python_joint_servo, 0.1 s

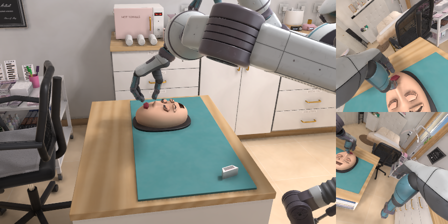R joints 36 81 49 112 88 -104 15, 515 -587 1157, 0 0 -100, 100 0 0, 119, tips 21 -14 152, 30 130 154, 6 130 155. L joints 145 5 -106 91 72 -80 99, 771 -207 924, 0 0 -100, -98 -18 0, 28, tips 21 -33 153, 30 -82 155, 6 -82 154. Torso joints 283. Base. Camera 679 849 1371, 1 -90 -44, -100 -1 0
right.servo_j([0.635, 1.417, 0.851, 1.951, 1.531, -1.806, 0.270])
right.gripper.move(0.119)
right.move_thumb(0.021, -0.014, 0.152)
right.move_index(0.030, 0.130, 0.154)
right.move_middle(0.006, 0.130, 0.155)
left.servo_j([2.539, 0.081, -1.849, 1.586, 1.261, -1.390, 1.735])
left.gripper.move(0.028)
left.move_thumb(0.021, -0.033, 0.153)
left.move_index(0.030, -0.082, 0.155)
left.move_middle(0.006, -0.082, 0.154)
torso.move(0.283)
base.move(0.000, 0.000, 0.000)

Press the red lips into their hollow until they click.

left.servo_j([2.538, 0.077, -1.853, 1.587, 1.254, -1.389, 1.731])
left.gripper.move(0.020)
left.move_thumb(0.022, -0.038, 0.153)
left.move_index(0.030, -0.077, 0.155)
left.move_middle(0.006, -0.078, 0.154)
